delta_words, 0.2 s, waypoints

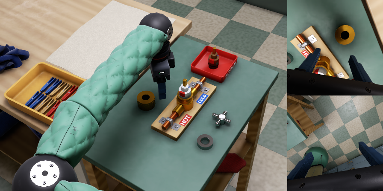R 529 648 1086, 0 100 0, 80 0 60, 110. L -18 852 823, 0 100 -1, -16 1 99, 69. Base. Camera 943, -6 73 68, 100 8 0

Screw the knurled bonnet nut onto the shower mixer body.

R right 0 L left 35 down 20 away 8 ccw 19 B500500500
